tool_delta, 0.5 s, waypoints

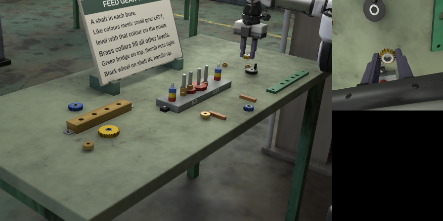R 321 492 1614, 0 100 0, 80 0 -60, 29. Base. Camera 1411, 2 41 91, 100 -4 0

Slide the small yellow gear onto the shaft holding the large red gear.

R322460465500499492471 B500500500
